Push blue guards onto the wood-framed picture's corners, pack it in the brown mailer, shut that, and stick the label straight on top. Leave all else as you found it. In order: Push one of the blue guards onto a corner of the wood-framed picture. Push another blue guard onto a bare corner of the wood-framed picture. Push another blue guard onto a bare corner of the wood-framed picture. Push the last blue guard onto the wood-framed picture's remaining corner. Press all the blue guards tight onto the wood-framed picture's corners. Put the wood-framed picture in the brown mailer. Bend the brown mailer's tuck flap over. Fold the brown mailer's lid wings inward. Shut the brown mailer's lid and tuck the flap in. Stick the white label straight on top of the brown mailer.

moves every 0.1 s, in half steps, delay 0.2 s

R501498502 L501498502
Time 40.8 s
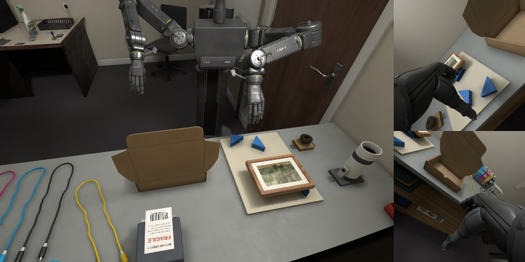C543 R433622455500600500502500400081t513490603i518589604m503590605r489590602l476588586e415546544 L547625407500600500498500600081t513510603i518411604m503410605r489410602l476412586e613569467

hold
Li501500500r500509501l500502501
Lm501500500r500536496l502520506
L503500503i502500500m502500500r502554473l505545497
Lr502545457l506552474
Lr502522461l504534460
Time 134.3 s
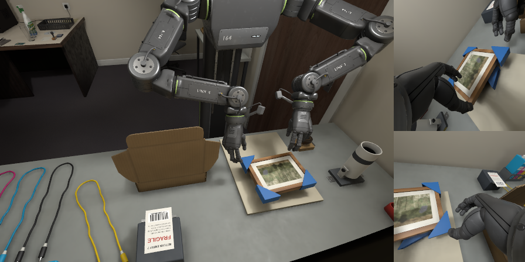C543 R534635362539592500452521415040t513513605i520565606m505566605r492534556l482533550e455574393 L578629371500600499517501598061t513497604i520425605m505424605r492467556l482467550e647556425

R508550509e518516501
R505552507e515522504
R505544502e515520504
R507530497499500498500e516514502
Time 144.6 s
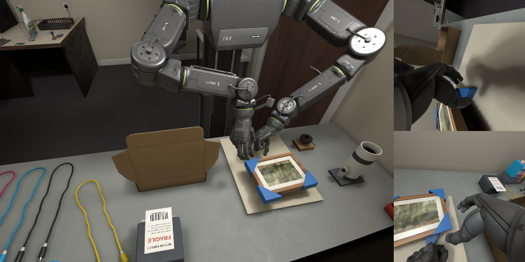C543 R539627361540592500452521415062t513502604i520576605m505576605r492534556l482533550e460563386 L556653375503587450600500505039t513486605i520435605m505434605r492466555l482467550e629563412

Lt500496500i500505500m500505500r500500501l499500500
Lt500497500r500500501l500500501
Lt500496500i500505500m500505500l501500500
Lt500496500i500505500m500505500
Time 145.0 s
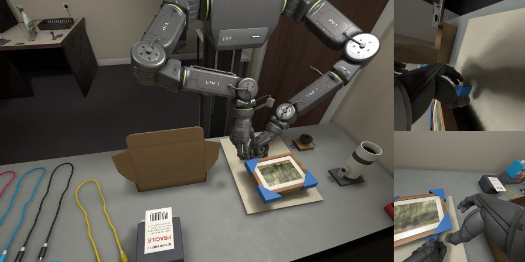C543 R539627361540592500452521415062t513502604i520576605m505576605r492534556l482533550e460563386 L556656373503587450600500505033t513483604i520438605m505437605r492466556l481467550e629566412

Lt500497500i500505500m500505500
Lt500496500i500505500m500505500
Lt500496500i500505500m500505500
Lt500496500i500505500m500505500
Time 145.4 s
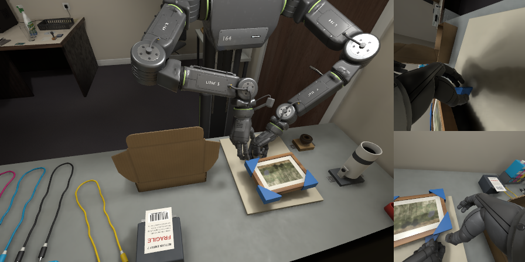C543 R539627361540592500452521415062t513502604i520576605m505576605r492534556l482533550e460563386 L556656373503587450600500505023t513479604i520444605m505443605r492466556l482467550e629566412

Lt500496500i500505500m500505500
Lt500496500i500505500m500505500
Lt499496500i500505500m500505500
Lt499495500i500505500m500505500
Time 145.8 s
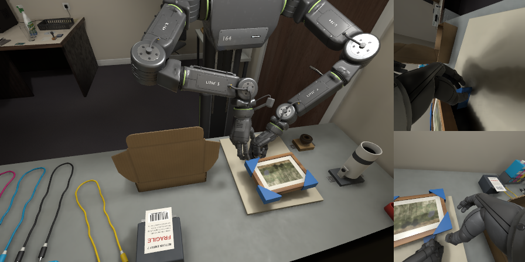C543 R539627361540592500452521415062t513502604i520576605m505576605r492534556l482533550e460563386 L556656373503587450600500505013t513474604i520450605m505449605r492466556l482467550e629566412

Lt499500500i500505500m500501500
Lt500497499i499501499m500502499
Lt501492498i499502499m500504498r500500498l500500499
Lt502490497i499501499m500504498l500500498
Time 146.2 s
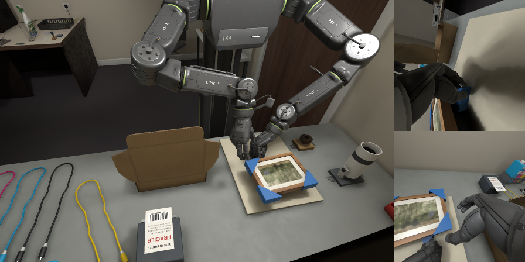C543 R539627361540592500452521415062t513502604i520576605m505576605r492534556l482533550e460563386 L556656373503587450600500505008t512473605i521455606m505451606r492466556l482467550e629565412

Li499503499m500504498r500500497
Lt501496499m500502499l501500498
Lt500497499r500500498l501500498
Li500503499r500500498
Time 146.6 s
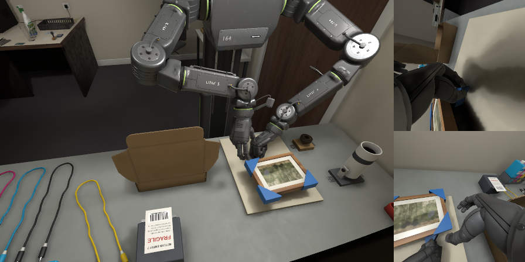C543 R539627361540592500452521415062t513502604i520576605m505576605r492534556l482533550e460563386 L556656373503587450600500505003t513469604i520455605m506453605r492466553l482467548e629566412

Lt500496499
hold
hold
L500498509t501495499r500499499l500499499e499496498
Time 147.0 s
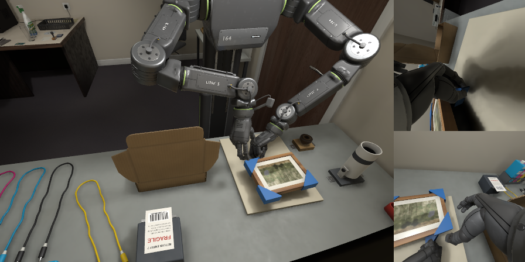C543 R539627361540592500452521415062t513502604i520576605m505576605r492534556l482533550e460563386 L556656373503587450600500505004t512470604i520455605m506453605r492466551l483467547e629566412

L498496516500498500500e499496498
L498494529500494500500e506500504
L499494542500486500500e511508510
L500496555500480500500e514516518
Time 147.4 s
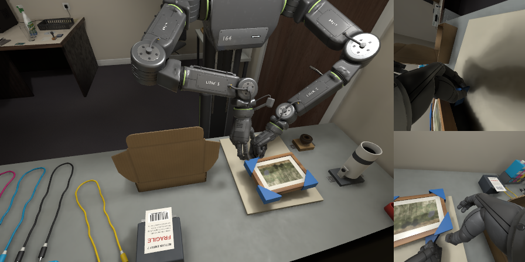C543 R539627361540592500452521415062t513502604i520576605m505576605r492534556l482533550e460563386 L556656375503587450600500506003t512470604i520455605m506453605r492466551l482466546e629565412

L500498559498478501500e513522520
L500498561498476501500
L500500561500476500500
L501500552500480500500
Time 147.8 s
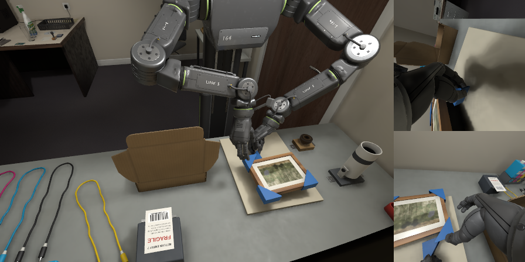C543 R539627361540592500452521415062t513502604i520576605m505576605r492534556l482533550e460563386 L556655384509587451599500517003t512470604i520455605m506453605r492465551l482466546e632568416

L500500539500484500500
L500500524
hold
hold
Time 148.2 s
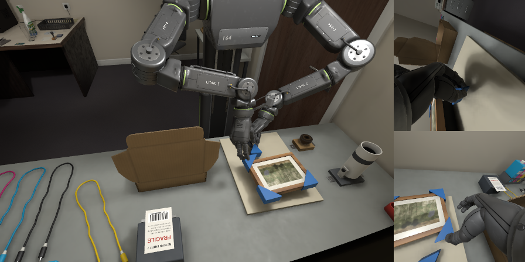C543 R539627361540592500452521415062t513502604i520576605m505576605r492534556l482533550e460563386 L556655392514587452596500529003t512470604i520455605m506453605r492465551l482466546e633573419

hold
L497500499508500492500e490492487
L494500496513500485500e478486475
L493498494519500479500
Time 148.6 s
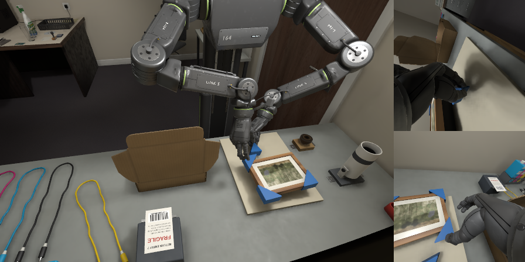C543 R539627361540592500452521415062t513502604i520576605m505576605r492534556l482533550e460563386 L556655392515587453596499529003t512470604i520455605m506453605r492465551l482466546e633573419

L491498495521500478500
L492498497519500479500e461470460
L495500498516500482500
Lt500499500i500501500m500501500
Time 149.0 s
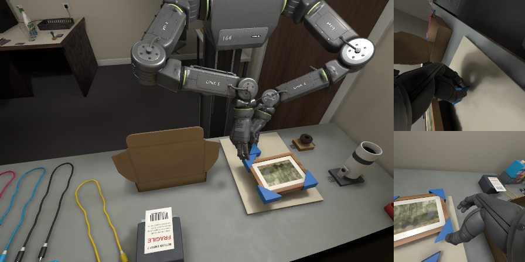C543 R539627360540592500452521415062t513502604i520576605m505576605r492534556l482533550e460563386 L555656392526589463595484528003t512470604i520455605m506453605r492465551l482466546e626568412

Lt500501500i500499500m500499500
L499498503t500501500i500498500m500498500
Lt500502500i500498500m500497500
Lt500503500i500497500m500497500
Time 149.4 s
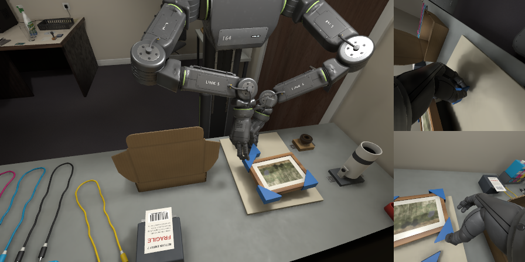C543 R539627361540592500452521415062t513502604i520576605m505576605r492534556l482533550e460563386 L555656392531589467594478528005t512471605i520455605m506452605r492465551l482466546e624567410

Lt500506500i500493500m500494500r500500501l500500501
Lt500511500i500487500m500489500r500500502
Lt500514500i500483500m500485500r500501504
Lt500510500l500500501
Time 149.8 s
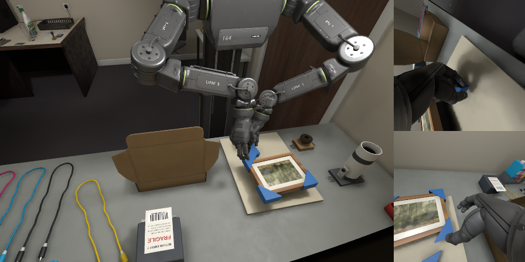C543 R539627361540592500452521415062t513502604i520576605m505576605r492534556l482533550e460563386 L555656392530589467594478528017t512476605i520448605m506446605r492466551l482466546e624567410

Ll500500501
Lr500500501l500500501
Ll500500501
Lr500500501l500500501
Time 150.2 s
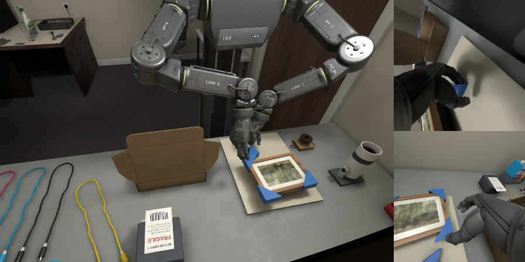C543 R539627361540592500452521415062t513502604i520576605m505576605r492534556l482533550e460563386 L555656392530589467594478528040t512486605i520435605m506434605r492466555l482466548e624567410

Ll500501502
Ll500501502
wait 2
R504498500498492501500e503492497 L496492502
R512498497497482499500e504486494 L493482503t501503500i500497500m500498500
R522496490495466498500e499480494 L493458503500498500500
R531496486493452494500e498480494 L495440498503496503500
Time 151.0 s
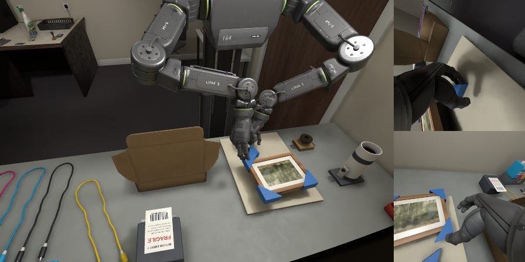C543 R540627360540592501456520413062t513502604i520576605m505576605r492534556l482533550e461562385 L554655392530589467594478528040t512487605i520434605m506434605r492466555l482467550e624566410

R539496483491440493500 L497436484513482510500t500507500i500494500m499493500
R542494482491434493500 L496448471522468516500t500508500i500492500m499491500
R544494481488430492500 L496468460529456522500
R546494480488430492500e513478490 L497484453531452526500t500504500
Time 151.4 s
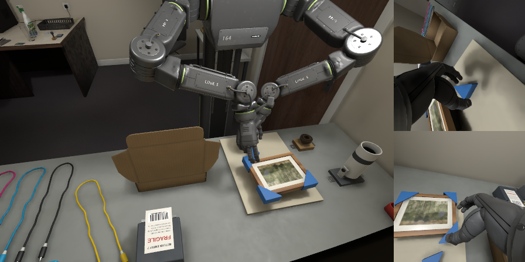C543 R546627358541591510486517402062t513502604i520576605m505576605r492534556l482533550e460559385 L553645390529593476592481534053t513493605i520428605m505428605r492466555l482467550e626559408

R547494482488428492500e522472486 L498494455531452526500
R548494481490428491500e535464480 L499498457528456525500
R547494484491428493500e551454476 L499498468524466520500
R546496485491432493500e569436472 L501498478515476515500
